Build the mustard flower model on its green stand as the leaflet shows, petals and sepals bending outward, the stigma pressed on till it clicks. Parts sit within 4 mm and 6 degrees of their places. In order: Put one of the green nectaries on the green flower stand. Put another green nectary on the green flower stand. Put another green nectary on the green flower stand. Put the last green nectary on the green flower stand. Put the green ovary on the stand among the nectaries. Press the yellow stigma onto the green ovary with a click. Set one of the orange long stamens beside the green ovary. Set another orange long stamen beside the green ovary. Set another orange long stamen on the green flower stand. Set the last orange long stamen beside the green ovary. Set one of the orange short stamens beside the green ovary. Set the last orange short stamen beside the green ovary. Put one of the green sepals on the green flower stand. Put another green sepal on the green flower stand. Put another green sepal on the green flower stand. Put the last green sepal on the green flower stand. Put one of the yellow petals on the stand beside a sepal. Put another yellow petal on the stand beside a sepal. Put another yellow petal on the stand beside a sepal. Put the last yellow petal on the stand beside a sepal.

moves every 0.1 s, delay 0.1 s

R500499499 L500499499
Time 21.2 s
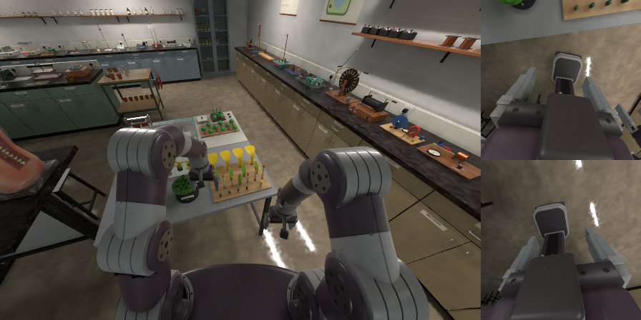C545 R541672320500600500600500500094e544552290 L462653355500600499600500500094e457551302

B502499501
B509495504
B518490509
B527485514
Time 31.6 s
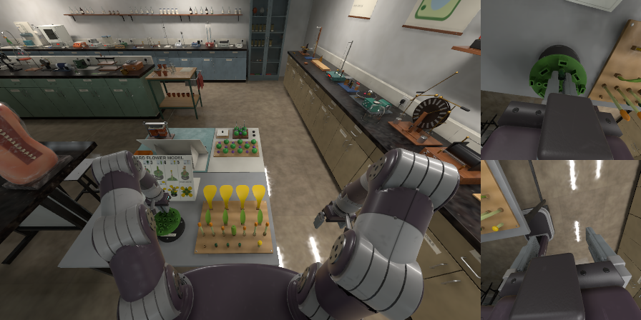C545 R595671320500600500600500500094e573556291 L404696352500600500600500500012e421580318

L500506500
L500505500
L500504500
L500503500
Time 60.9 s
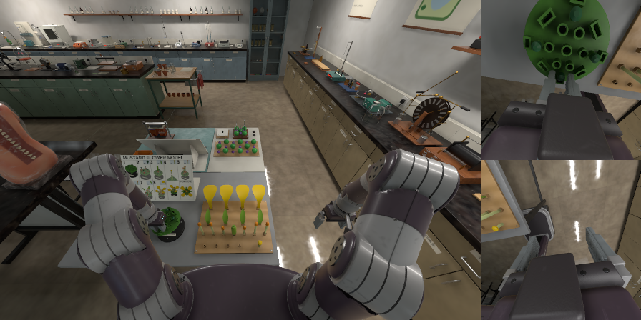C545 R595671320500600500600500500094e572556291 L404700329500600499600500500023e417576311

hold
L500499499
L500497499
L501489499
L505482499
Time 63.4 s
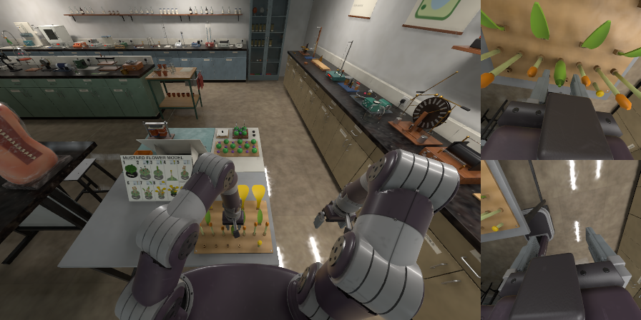C545 R595671320500600500600500500094e572556290 L493704332499600500600501500043e484579315

hold
hold
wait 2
L498500499
hold
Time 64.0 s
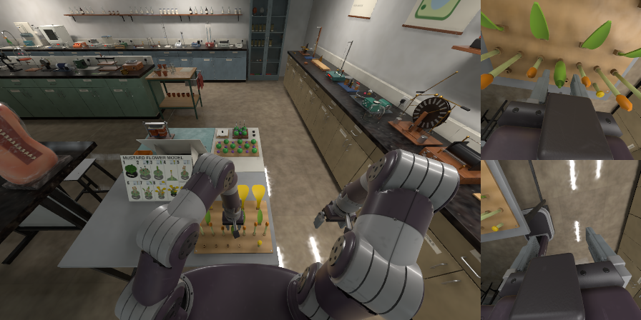C545 R595671320500600500600500500094e572556290 L493704332499600500600501500043e484579315

hold
L499499500
hold
L499499499
hold
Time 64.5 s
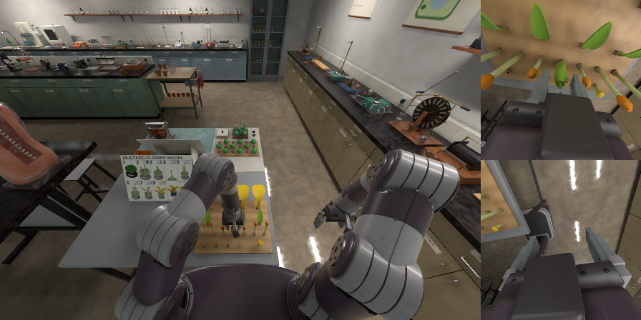C545 R595671320500600500600500500094e572556290 L492704332499600500600501500043e483580316

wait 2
L499508498
L499516497
L499520497
L499518499
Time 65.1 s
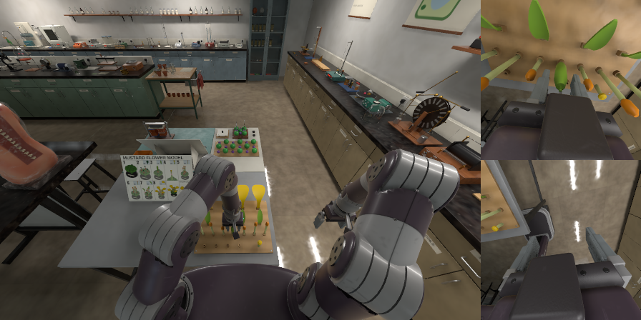C545 R595671320500600500600500500094e572556291 L492708331499600500600501500043e484583317

L499513499
L499507499
hold
hold
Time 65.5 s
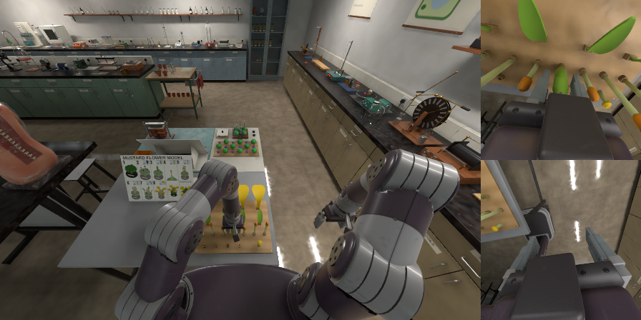C545 R595671320500600500600500500094e572556290 L492714331499600500600501500043e485588319

L499499499500501499478
hold
L499499500500500500500
hold
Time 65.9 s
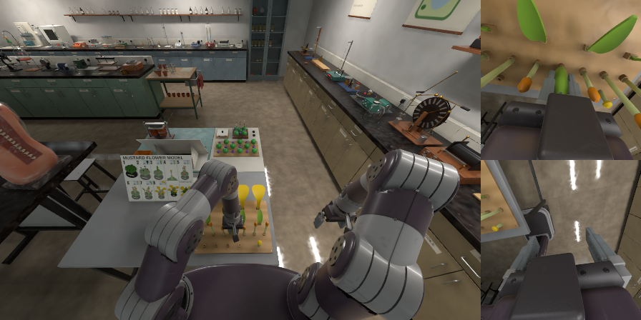C545 R595671320500600500600500500094e572556290 L492714331500600500600500500025e485588319

hold
hold
L499497499500500500490
L499494499
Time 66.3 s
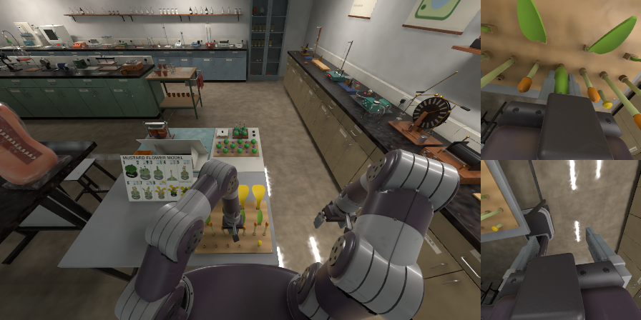C545 R595671320500600500600500500094e572556290 L492714331500600500600500500025e485588319

L499490499
L499484499
L498471499
L495458499
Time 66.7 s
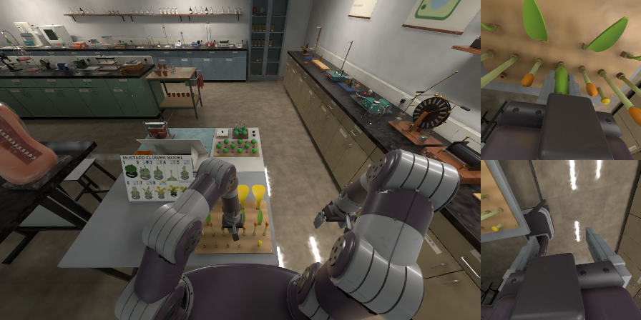C545 R595671320500600500600500500094e572556290 L492710331500600500600500500025e484584318

L487448501500500500500
L476443502
L463447503
L452454504
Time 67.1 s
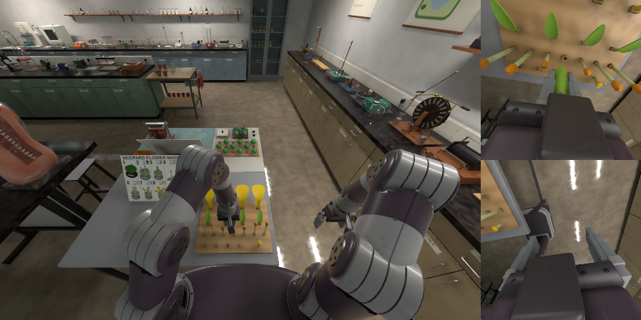C545 R595671320500600500600500500094e572556291 L487689332501600501600499500025e476566310

L444464506
L438474506
L434482507
L433489507
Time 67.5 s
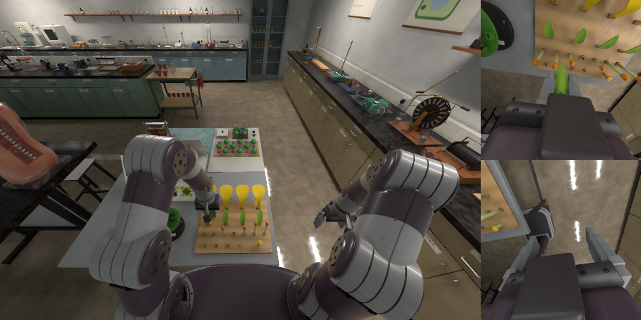C545 R595671321500600500600500500094e572556291 L465673335501600500600499500025e459554303

L432495506
L432500506
L432506507
L433511506
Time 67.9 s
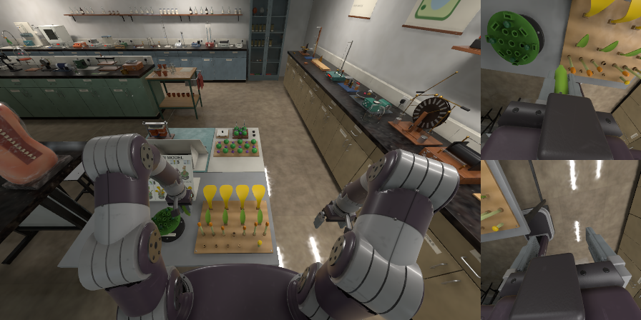C545 R595671321500600500600500500094e572556291 L437671339502600500600498500025e443554302

L436517506
L442522505
L458526503
L475526501
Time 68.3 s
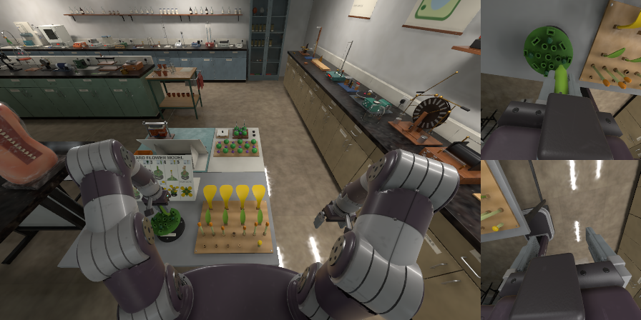C545 R595671320500600500600500500094e572556290 L411678342502600499600498500025e427563307

L489520500
L497512499
L500505499
L501501499
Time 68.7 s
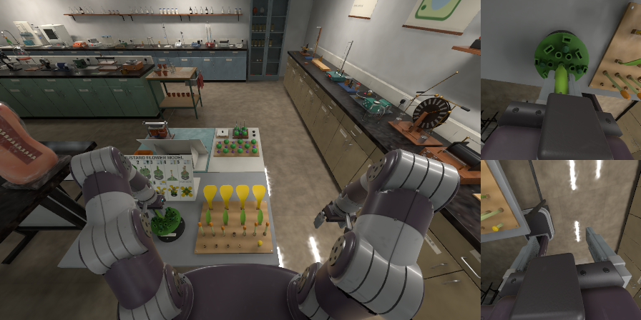C545 R595671320500600500600500500094e572556290 L404687342501600500600499500025e422570310

hold
hold
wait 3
L501499499
hold
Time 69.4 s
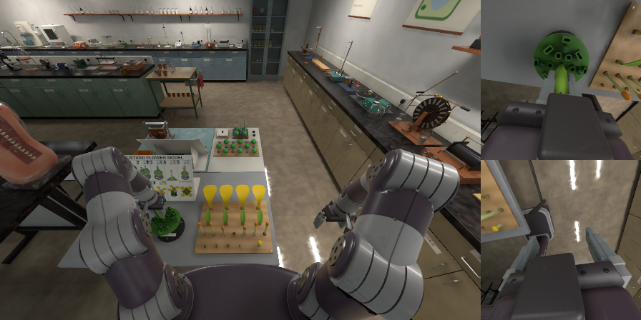C545 R595671320500600500600500500094e572556290 L404687342500600500600500500025e422570310

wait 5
L501500498
L501501497499500500500
L500502498
L500503499
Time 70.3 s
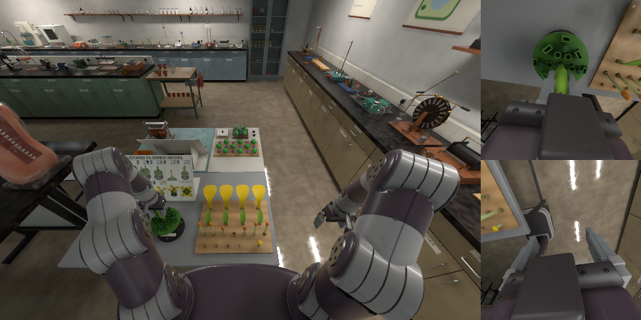C545 R595671320500600500600500500094e572556290 L404688342500600499600500500025e422570311

L500504499
L500505499
L500505499
L500504499
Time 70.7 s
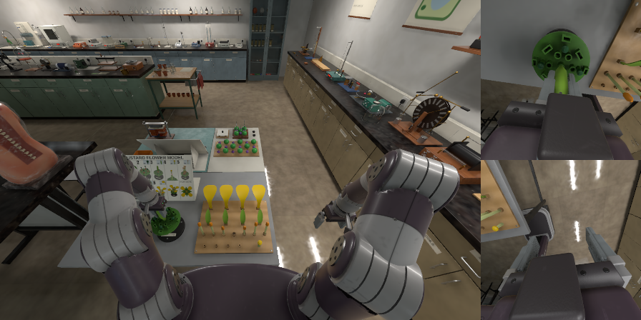C545 R595671321500600500600500500094e572556291 L404690342500600498600500500025e422572312

L500504500
L500505500
L500503500
hold
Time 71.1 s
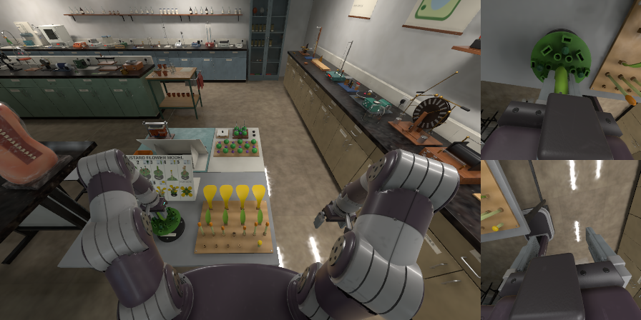C545 R595671321500600500600500500094e572556291 L404692342500600498600500500025e421574313

hold
L500500500500500500513
hold
hold
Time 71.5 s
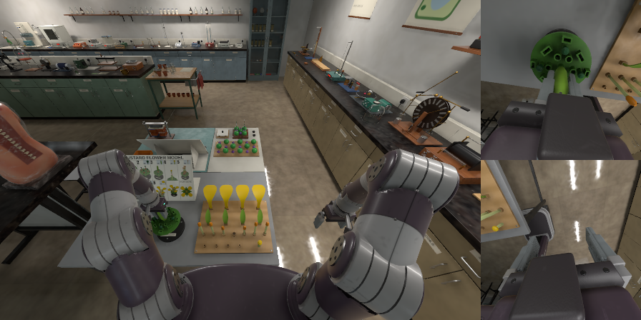C545 R595671321500600500600500500094e572556291 L404692342500600498600500500038e421574313

hold
hold
hold
hold
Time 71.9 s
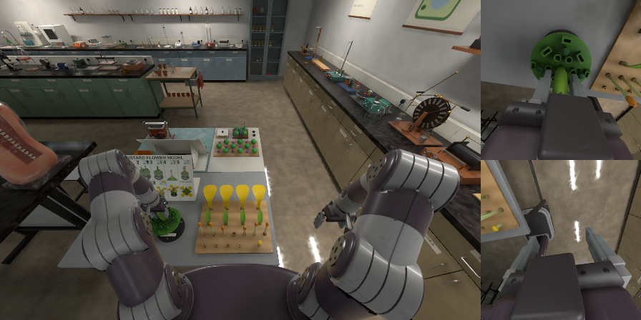C545 R595671320500600500600500500094e572556290 L404692342500600498600500500038e421574313

hold
hold
L501488498
L501474498
L500461499
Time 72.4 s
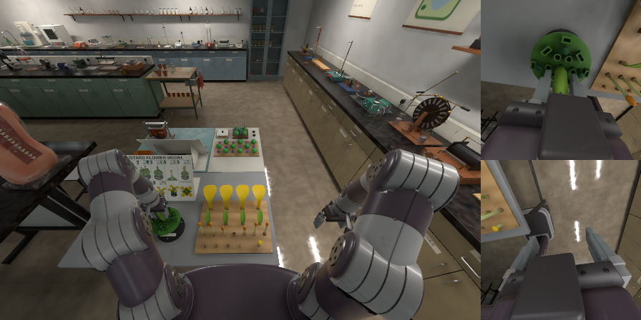C545 R595671320500600500600500500094e572556290 L405689341500600498600500500038e422570310

L502455498
L511459497500500500500
L522468495
L539479491
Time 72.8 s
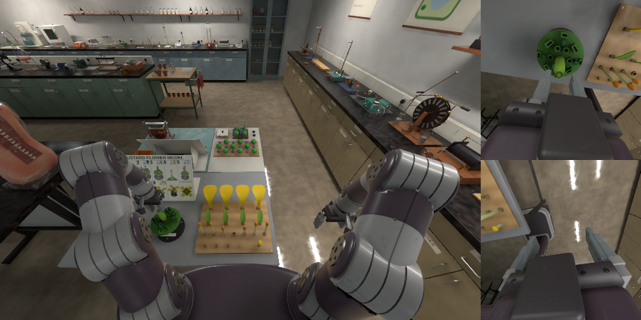C545 R595671320500600500600500500094e572556291 L406674341500600499600500500038e427561305

L553488489
L561496487500500500500
L564501485e532490496
L564506485e532494500
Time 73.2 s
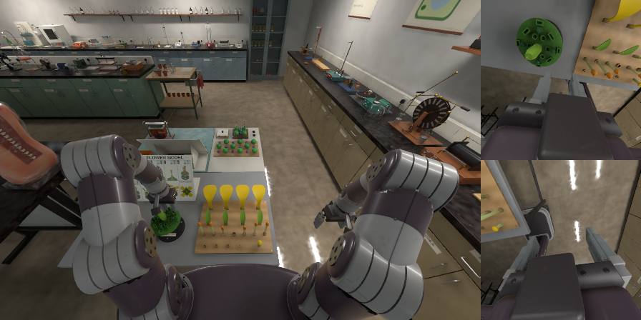C545 R595671321500600500600500500094e572556291 L430668337499600499600501500038e443552299

L563510486e532499502
L563513485e533504503
L563515485e535506504
L562516485e537509506
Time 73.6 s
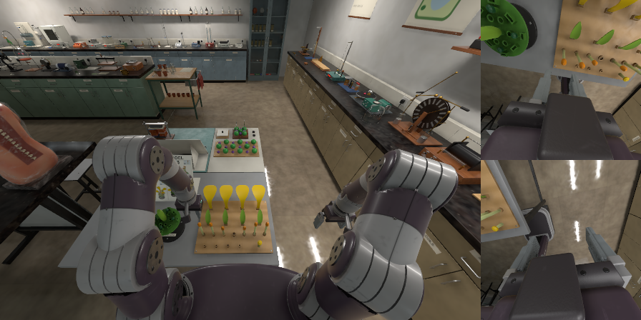C545 R595672321500600500600500500094e572556291 L453672332498600499600502500038e454553300

L562518485501500498500e539512506
L562520486e542514506
L561521486
L560522486
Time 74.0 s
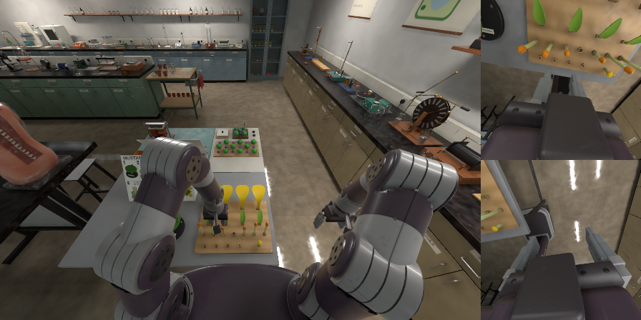C545 R595672321500600500600500500094e572556291 L479680326498600500600502500038e471558302

L559525485
L559527486
L557529486
L553532487
